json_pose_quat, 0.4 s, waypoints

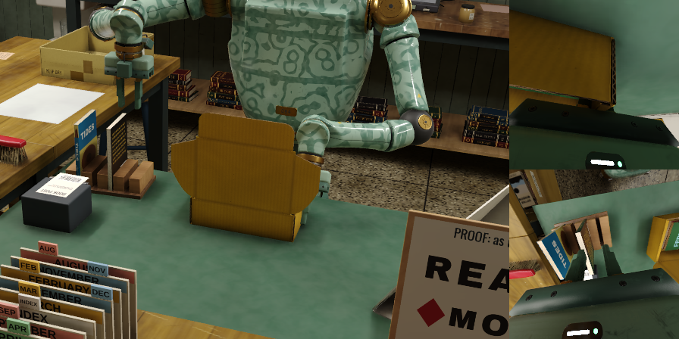R 417 -343 220, 0 0 -100, -8 100 0, 31. L 490 120 19, 51 1 -86, 0 100 0, 9. Base. Camera 2016 378 839, -88 -22 -41, -26 96 5
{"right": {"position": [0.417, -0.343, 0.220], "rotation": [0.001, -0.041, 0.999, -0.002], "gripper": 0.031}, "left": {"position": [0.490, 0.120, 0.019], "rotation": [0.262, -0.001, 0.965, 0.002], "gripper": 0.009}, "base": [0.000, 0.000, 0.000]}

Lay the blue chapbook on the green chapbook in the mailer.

{"right": {"position": [0.432, -0.453, 0.222], "rotation": [-0.002, -0.041, 0.999, 0.000]}, "left": {"position": [0.491, 0.120, 0.019], "rotation": [0.265, -0.001, 0.964, 0.003], "gripper": 0.000}}
